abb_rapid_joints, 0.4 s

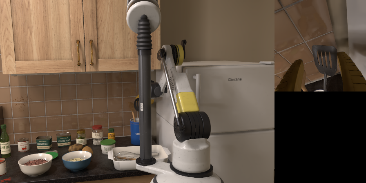R joints -46 41 126 0 28 -170, 626 609 273, 62 63 -47, 65 -75 -16, 86. Torso joints 230. Camera -989 -427 625, 82 55 -15, 56 -83 -2
MoveAbsJ [-45.6,40.9,126.5,0.2,28.0,-169.9], vmax, fine, tool0;
g_MoveTo 86.4;
Set_torso [229.8];

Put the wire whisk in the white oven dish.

MoveAbsJ [-46.6,41.8,122.1,-9.6,33.2,-159.5], vmax, fine, tool0;
g_MoveTo 86.1;
